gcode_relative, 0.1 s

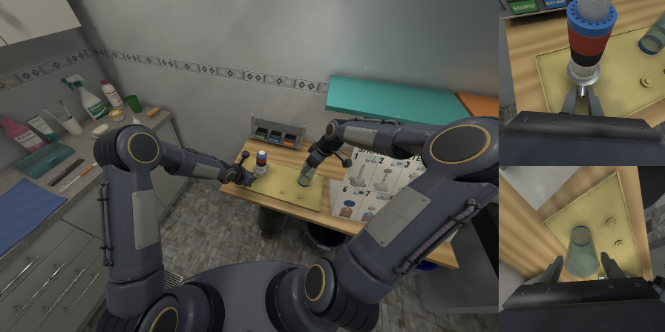R 490 -318 114, 17 13 -98, -61 79 0, 72. L 536 -86 27, 41 -55 -73, -80 -60 0, 21. Base. Camera 50 -11 681, 64 -8 -76, -12 -99 0

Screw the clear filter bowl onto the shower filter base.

T1 G91 G1 X0.0 Y0.0 Z0.0 A0.0 B-0.2 C0.0 S32.3
T2 G91 G1 X0.0 Y0.0 Z0.0 A0.0 B0.0 C0.0 S0.0
